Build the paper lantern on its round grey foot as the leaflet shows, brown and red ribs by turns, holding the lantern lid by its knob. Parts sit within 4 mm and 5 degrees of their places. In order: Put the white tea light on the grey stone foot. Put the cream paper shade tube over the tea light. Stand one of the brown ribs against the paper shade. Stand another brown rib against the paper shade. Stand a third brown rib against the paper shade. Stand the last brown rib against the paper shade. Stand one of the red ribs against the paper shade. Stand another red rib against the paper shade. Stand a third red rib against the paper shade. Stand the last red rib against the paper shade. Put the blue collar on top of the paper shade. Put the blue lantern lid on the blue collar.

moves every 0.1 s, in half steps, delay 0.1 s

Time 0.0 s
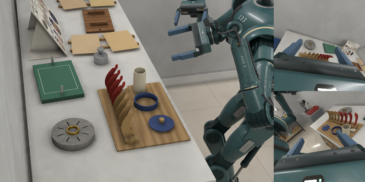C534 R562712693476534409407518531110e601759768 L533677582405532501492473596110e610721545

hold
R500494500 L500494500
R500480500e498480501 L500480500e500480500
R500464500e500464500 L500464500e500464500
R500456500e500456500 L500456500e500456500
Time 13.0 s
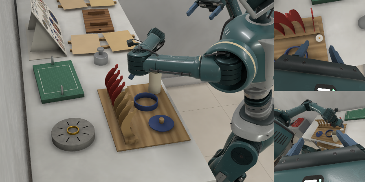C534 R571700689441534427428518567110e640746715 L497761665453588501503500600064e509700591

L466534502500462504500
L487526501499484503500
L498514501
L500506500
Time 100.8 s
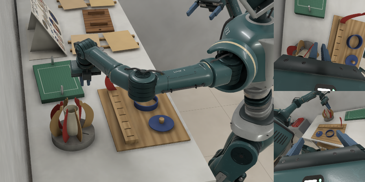C534 R571700689441534427428518567110e640746715 L455737612487592536595501530014e509686534

L546502581494420496500
L548502582495418493500e479474587
L550502585497416493500
L552504586498414494500
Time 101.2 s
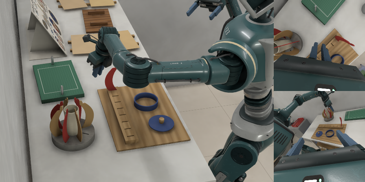C534 R571699689441534427428518567110e640746715 L465738630474594521562500578014e505682549

L553504588498414494500
L553502584499418492500
L548504575501426493500
L537508560500440496500
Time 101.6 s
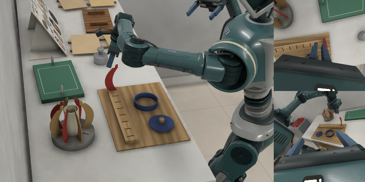C534 R571700689441534427428518567110e640746715 L477739650473596502503499600014e504680575

L519516533501466497500
L505518511502488499500
L498510501
L500502500500500500500
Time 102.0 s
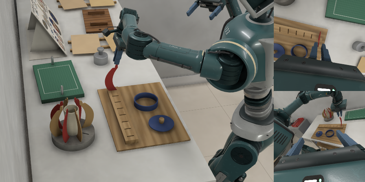C534 R571700689441534427428518567110e640746715 L482742658476597495474499596014e507682587

hold
hold
L497508499500500500506
L497518497
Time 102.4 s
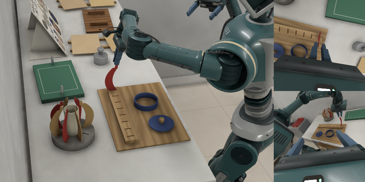C534 R571700689441534427428518567110e640746715 L482742658476597495473499596014e507682588

L493534499
L491544499501500502500
L491542499
L491532499
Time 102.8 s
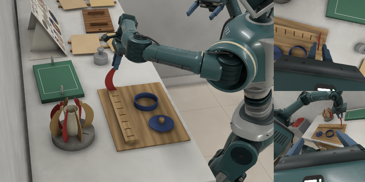C534 R571700689441534427428518567110e640746715 L481749658476597495473499596020e506685588

L494524501
L496518500
hold
hold
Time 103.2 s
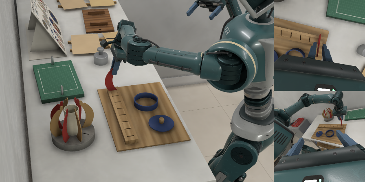C534 R571700689441534427428518567110e640746715 L479754658475597495473498596020e507689589

hold
L500500500500500500480
hold
hold
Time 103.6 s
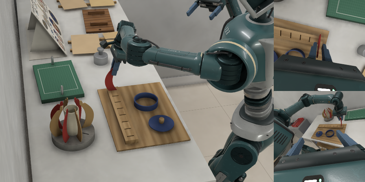C534 R571700689441534427428518567110e640746715 L479755658475597495473498596013e507689588

hold
hold
hold
L500488500
L500474500
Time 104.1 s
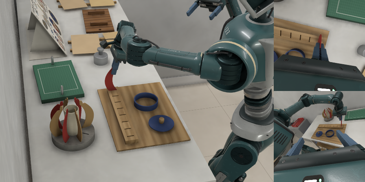C534 R571700689441534427428518567110e640746715 L479755658475597495473498596003e507689588

L499458498500502500500
L499452492500510500500
L494460472499536498500
L489472450499564498500
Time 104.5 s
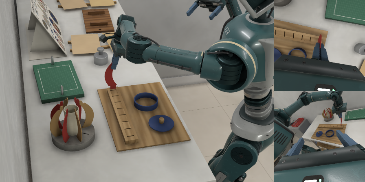C534 R571700689441534427428518567110e640746715 L479747657475597496477498597003e506685586

L489486439501580497500e485486404
L489496435499588498500
L489500435499588498500
L491502434499588498500
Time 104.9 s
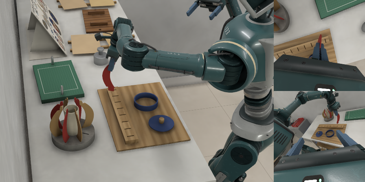C534 R571699689441534427428518567110e640746715 L476743645477597509533499594003e503682567

L491502434499590498500
L491500434499590498500
L493500433500590500500
L492502431500590500500
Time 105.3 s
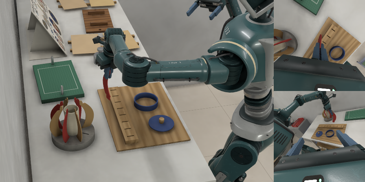C534 R571700689441534427428518567110e640746715 L474743630487597521585500552003e505684547

L491502430500590500500
L491500430500590500500
L493500427500592500500
Re498500501 L491500428500590500500e510498478
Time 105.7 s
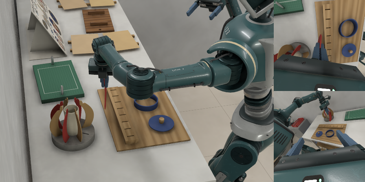C534 R571700689441534427428518567110e640746715 L473743614502597524599501487003e508687536

L489500429500590500500
L487500429502590499500
L483500431502590499500
L477500436500590500500
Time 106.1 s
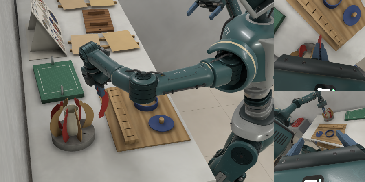C534 R571700689441534427428518567110e639746715 L470743598517597518568502427003e510687532

L465500443498590501500
L454502450500588500500
L450506460500580500500
L456510469498566501500
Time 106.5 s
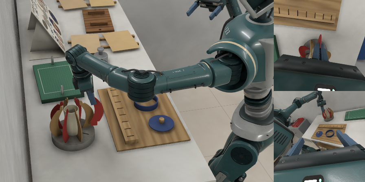C534 R571700689441534427428518567110e639746715 L463743585524597503507502400003e508688536

L473516483499538503500
L489520496501514502500
L497514499
hold
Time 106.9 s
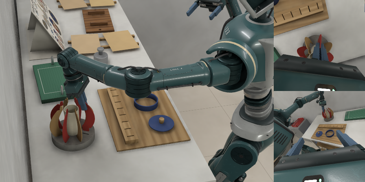C534 R571700689441534427428518567110e639746715 L457746581523597495475501403003e506689541

hold
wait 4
L498502501
L496506502
L496508502497502499500
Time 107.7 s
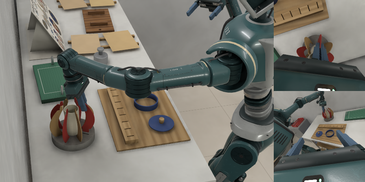C534 R571700689441534427428518567110e639746715 L457747581523597495475501403003e506689541

L498510501
L501510502500500500500
L500510500
L500510500
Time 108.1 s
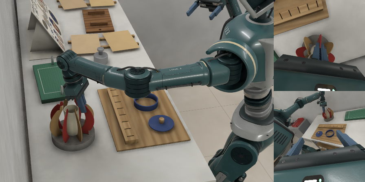C534 R571700689441534427428518567110e639746715 L456749581523597494475500403003e506690543

L500510500
L501512502e500496500
L500512500
L498508501
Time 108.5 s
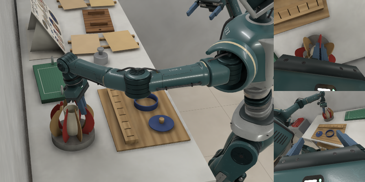C534 R571700689441534427428518567110e639746715 L457752581523597495475501403003e506690543

L500510500
L500512500
L500510500
L500506500
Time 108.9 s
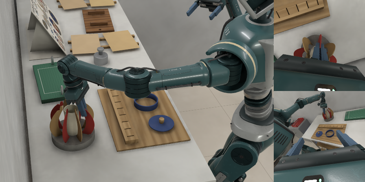C534 R571699689441534427428518567110e639746716 L456754581523597494475500403003e506691543

hold
hold
L498504501500500500511
hold
